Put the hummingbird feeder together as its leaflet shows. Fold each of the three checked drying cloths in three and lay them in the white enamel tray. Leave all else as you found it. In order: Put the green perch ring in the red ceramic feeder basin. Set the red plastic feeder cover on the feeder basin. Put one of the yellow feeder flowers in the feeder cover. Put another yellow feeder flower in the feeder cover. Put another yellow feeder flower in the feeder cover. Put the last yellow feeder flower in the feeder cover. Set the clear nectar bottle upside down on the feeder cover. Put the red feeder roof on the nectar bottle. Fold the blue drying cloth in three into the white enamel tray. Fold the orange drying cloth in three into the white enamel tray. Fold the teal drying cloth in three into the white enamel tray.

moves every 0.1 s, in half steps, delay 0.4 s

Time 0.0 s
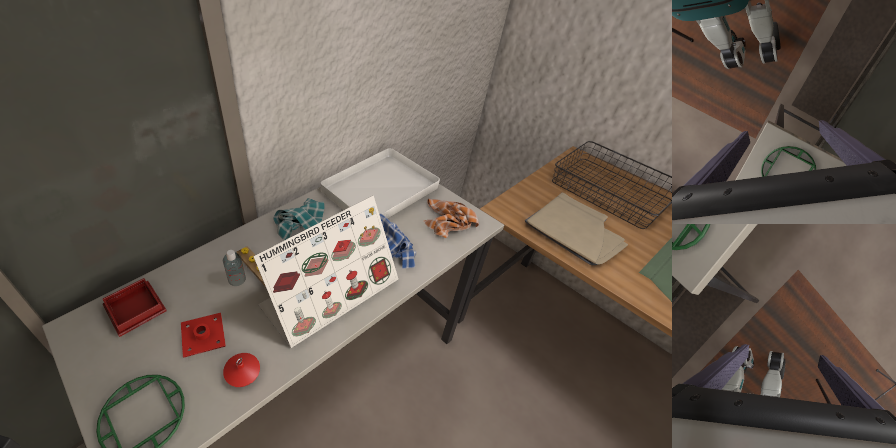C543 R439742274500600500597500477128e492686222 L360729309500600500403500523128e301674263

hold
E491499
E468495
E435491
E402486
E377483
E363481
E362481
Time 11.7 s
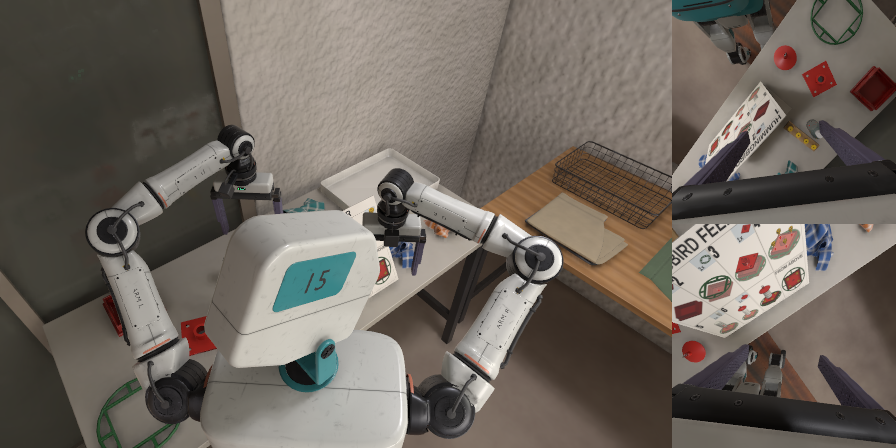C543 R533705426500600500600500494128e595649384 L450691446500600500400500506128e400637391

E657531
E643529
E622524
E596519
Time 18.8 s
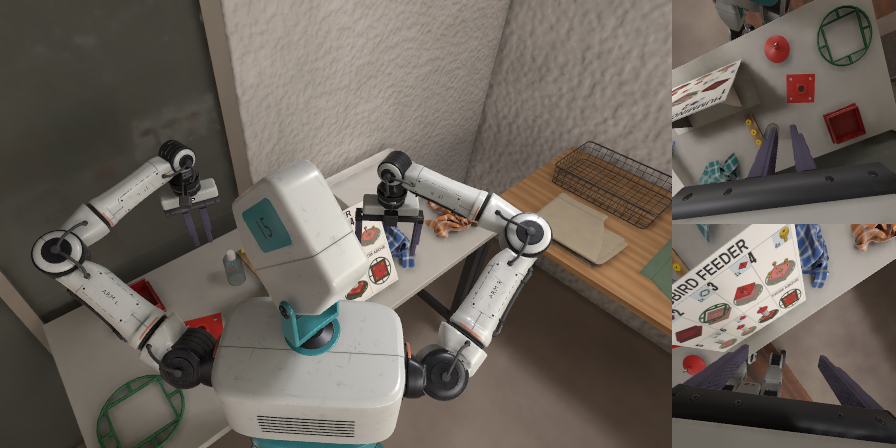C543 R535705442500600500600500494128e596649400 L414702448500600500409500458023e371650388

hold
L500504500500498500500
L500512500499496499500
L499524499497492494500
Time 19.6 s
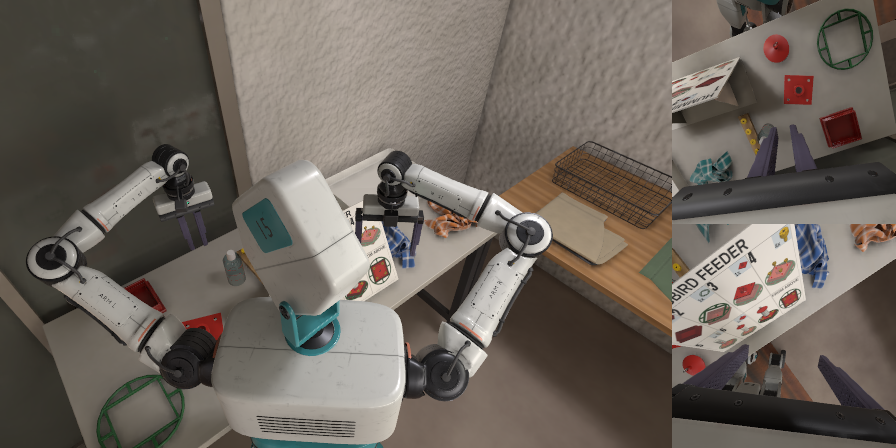C543 R535705442500600500600500494128e596649400 L411704447501600499412501453023e369652387

L486574482492466482500e468572473
L481576477492460482500e467580462
L475578469491456483500e469578448
L469580460489450485500e472574433
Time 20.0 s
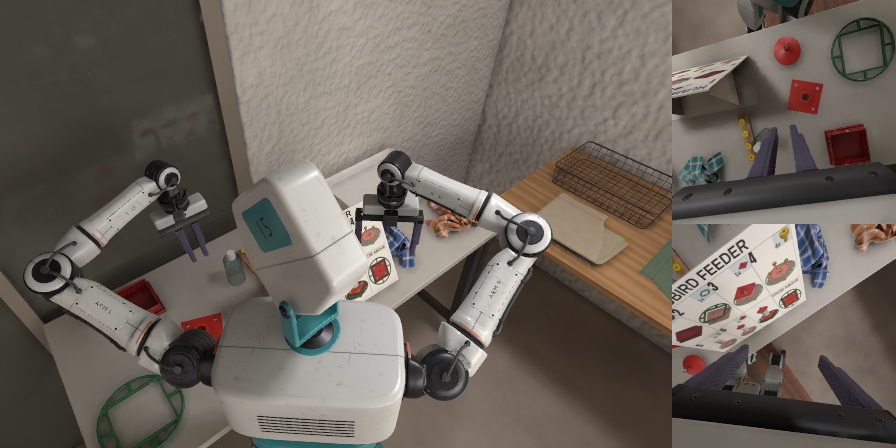C543 R535705442500600500600500494128e596649400 L410716445512599497420507441023e364662386

L463580452488446486500
L452576445487442491500
L445570439487438496500e491544400
L439562430486436501500e501524392
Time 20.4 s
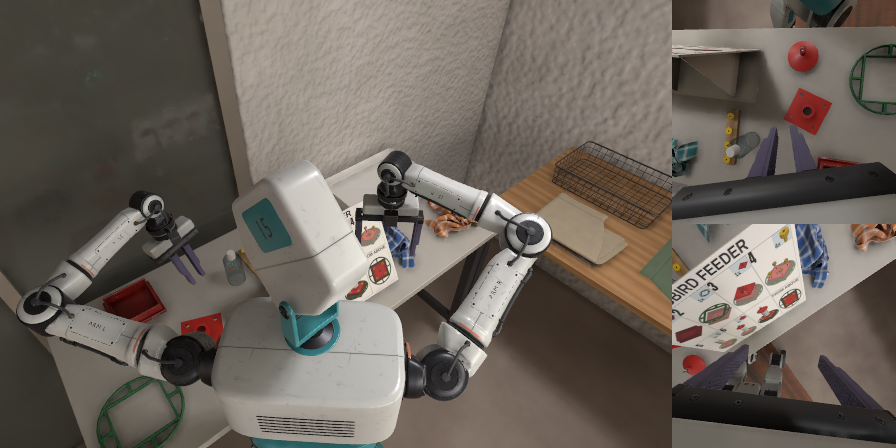C543 R535705442500600500600500494128e596649400 L405733440526597496443511418023e357679377

L433552422485438505500e508508391
L431542418486440509500e517496393
L428532415486440512500e524482397
L428520415488444516500e529470407
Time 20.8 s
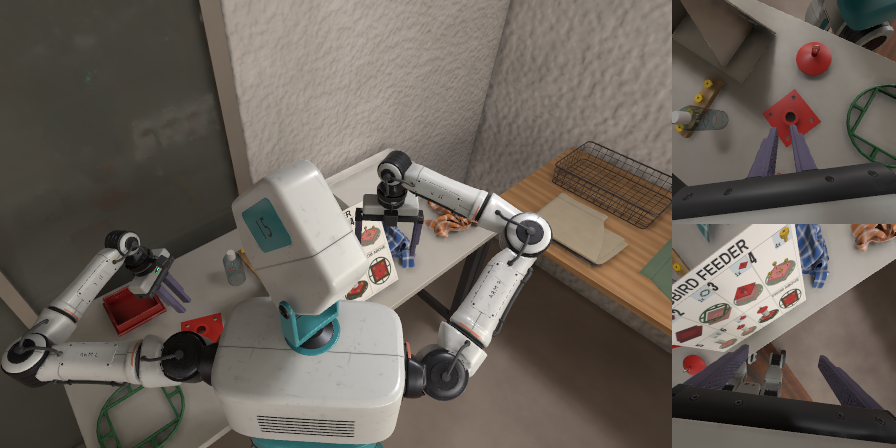C543 R534705442500600500600500494128e596649400 L395749427532595500486505401023e354692358

L433512417489450517500e535460418
L437502421488454519500e534454431
L442494427490460520500e533456446
L451490438492468517500e532460453
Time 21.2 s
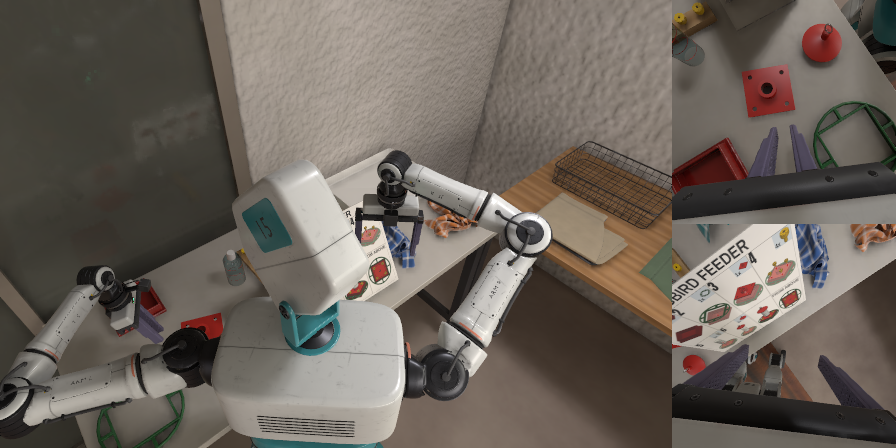C543 R534705442500600500600500494128e596649400 L379757409525597504532496405023e357691334

L459488447494474516500e528460466
L468490457493480513500e522468476
L479492473496486510500e516478482
L488494486497492506500
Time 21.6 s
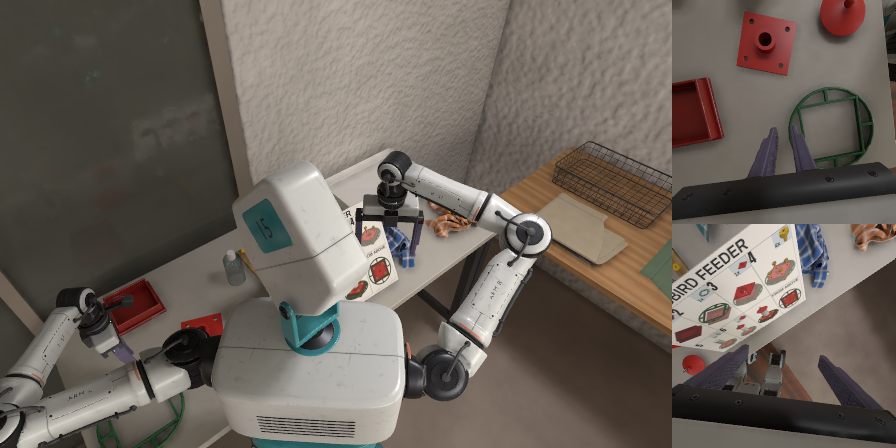C543 R535705442500600500600500494128e596649400 L366757393509600503562497421023e364682318

L495498493
hold
hold
L499510499
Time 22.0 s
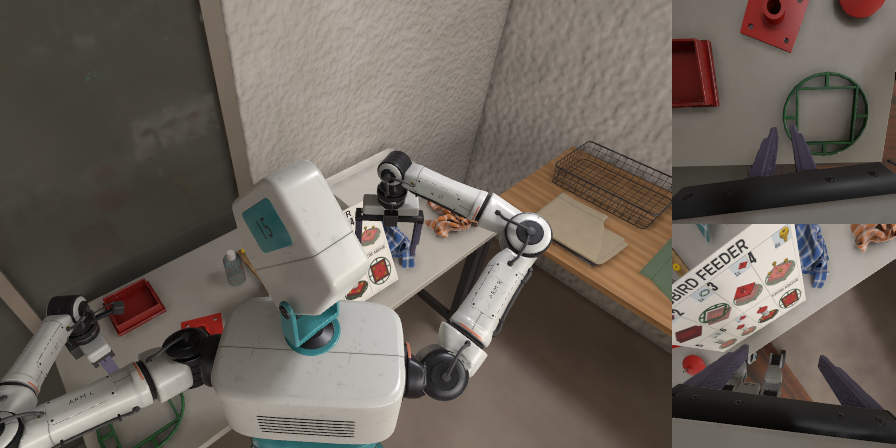C543 R535705442500600500600500494128e596649400 L360755385500600501572500431023e370675311

L497522497
L496530496
L496534496
L494536495
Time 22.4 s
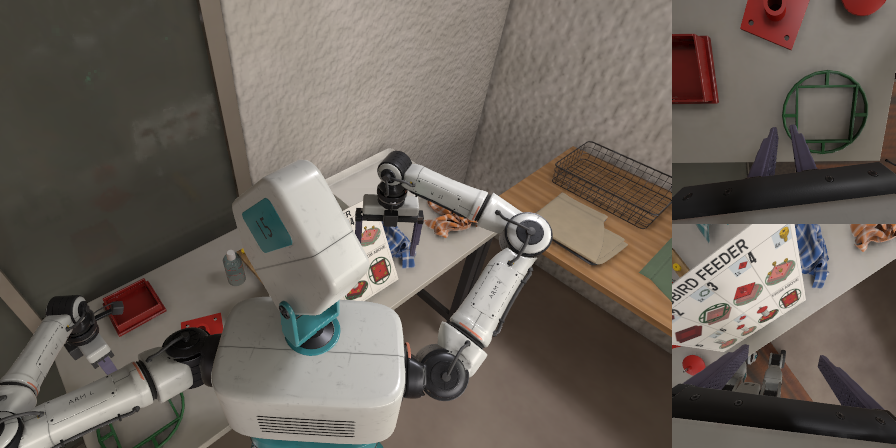C543 R535705442500600500600500494128e596649400 L359755384500600500573500431023e370675311

L494536495500498500500
L496536496
L496536496
L497532494e497510500
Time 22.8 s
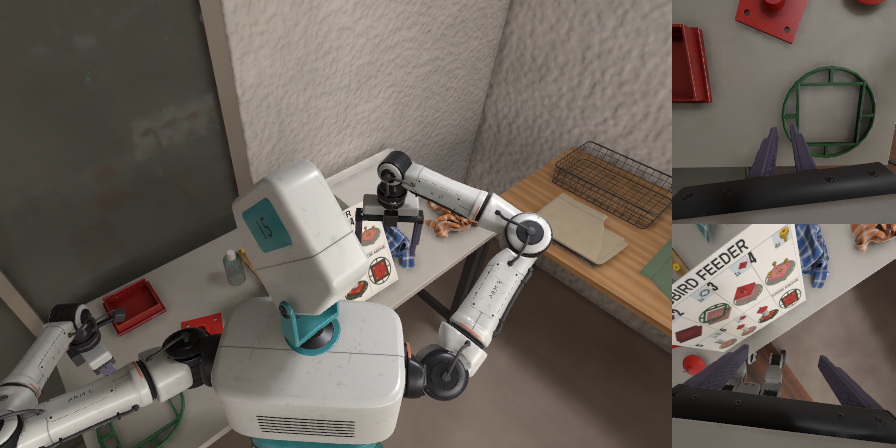C543 R535705442500600500600500494128e596649400 L358762383500600500573500431023e369675312

L497524494
L499514499
hold
hold
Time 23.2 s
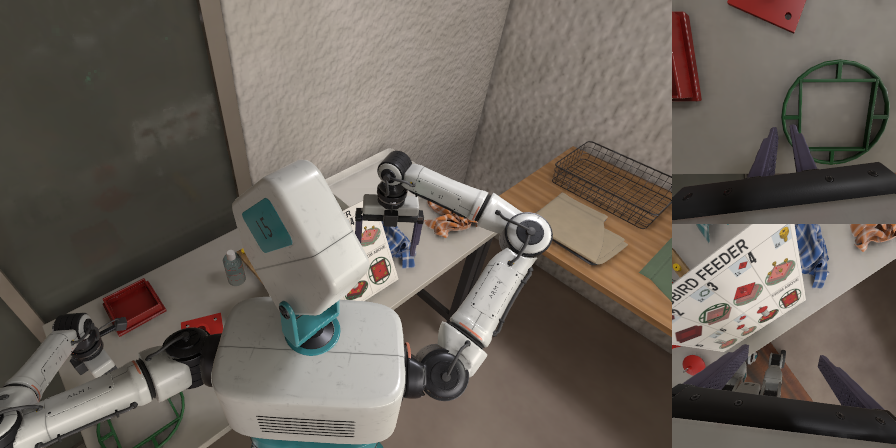C543 R535705442500600500600500494128e596649400 L357770382500600499573500432023e368675313

hold
L501508501
L503518503
L501520501
L499514501
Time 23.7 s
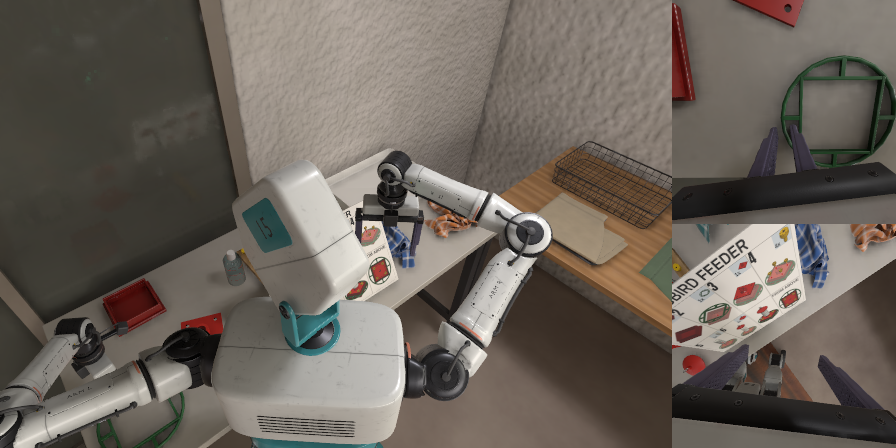C543 R535705442500600500600500494128e596649400 L357773382500600500573500432023e368677313

L499508501
hold
hold
L500500500501500499477
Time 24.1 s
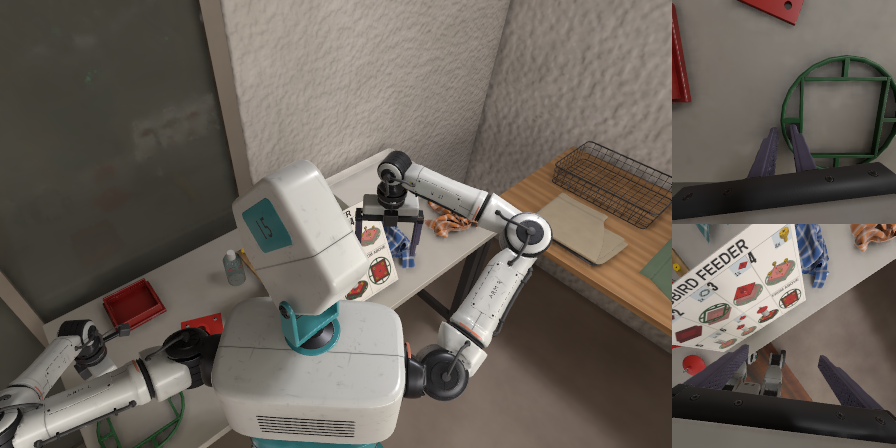C543 R535705442500600500600500494128e596649400 L357776382500600500573500432023e367677315

hold
hold
hold
hold
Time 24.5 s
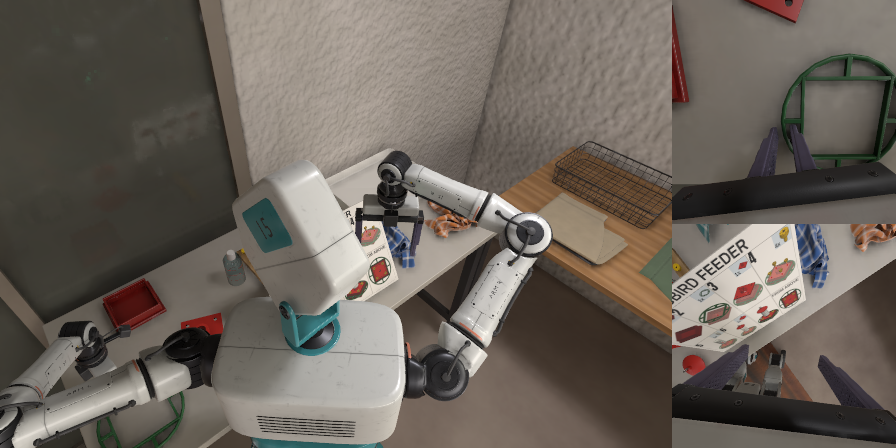C543 R535705442500600500600500494128e596649400 L357777382500600500573500432023e367677315

hold
L501490499
L501480499
L500472500
L500468500
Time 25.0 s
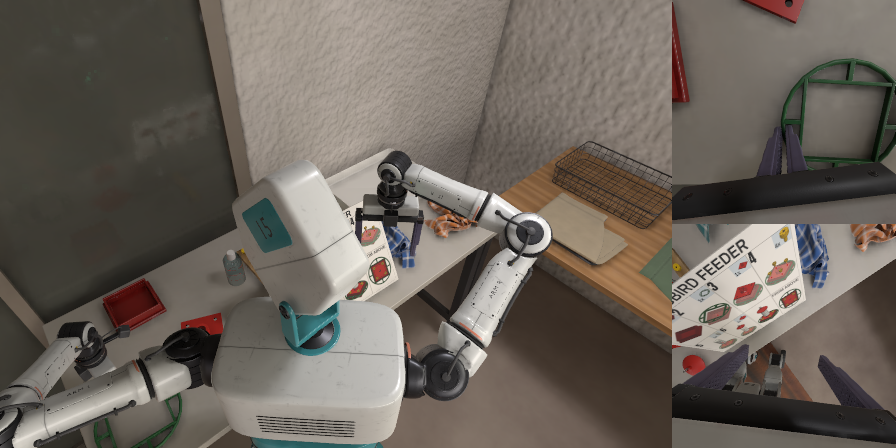C543 R535705442500600500600500494128e596649400 L357777382501600500573500432008e367677315

L500466500e508500488
L500466500
L501466501
L500466500
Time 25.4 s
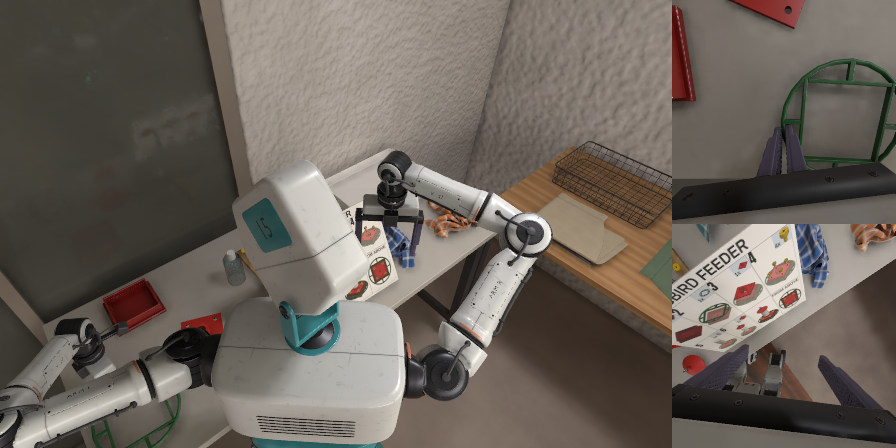C543 R535705442500600500600500494128e596649400 L357772382500600500573500432008e368676313

L500470500
L500478500
L500488500
hold
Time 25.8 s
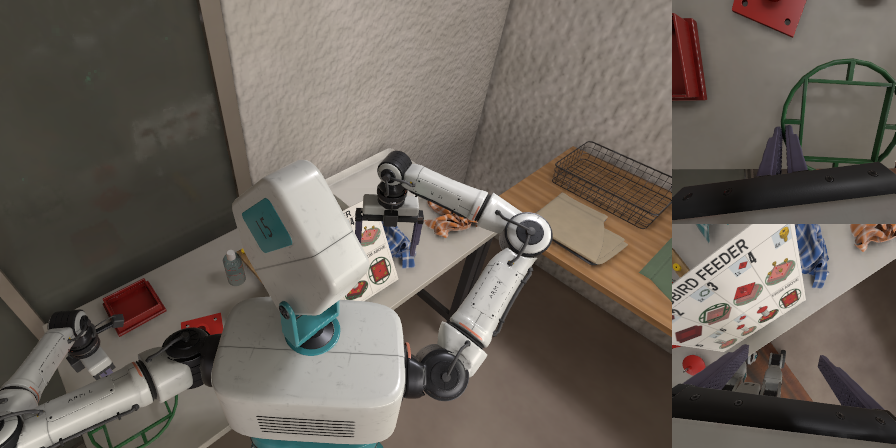C543 R535705442500600500600500494128e596649400 L357764382501600500573500432008e370675311

hold
hold
L495498506500494500500
L488498513500486500500
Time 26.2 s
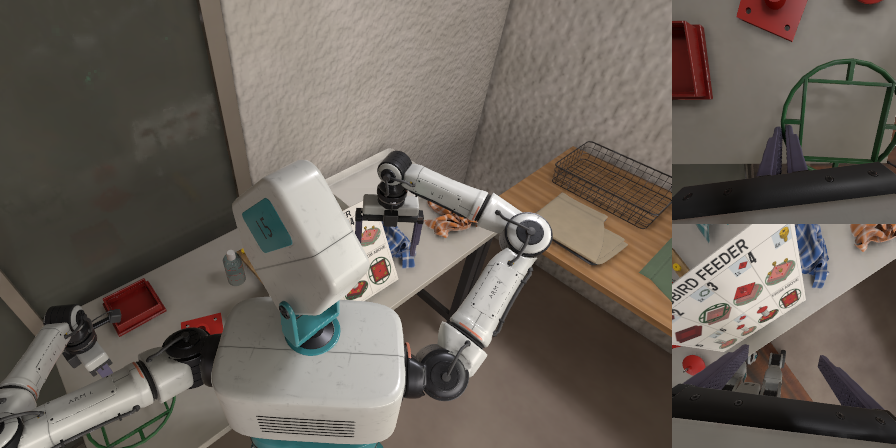C543 R535705442500600500600500494128e596649400 L357760382501600500573500432008e370674310

L480496519500478500500
L476494524500474500500e484506521
L473494527499470501500e481508523
L471494528499470501500e480508528
L471492528500470500500
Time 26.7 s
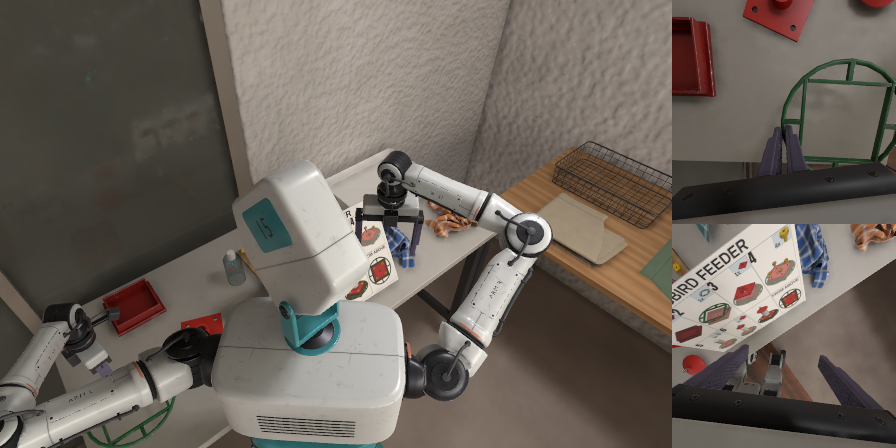C543 R535705442500600500600500494128e596649400 L356760384501600500576500436008e370674312

L471492528501470501500
L470494527501472501500
L473494527500472500500
L473494527500470500500
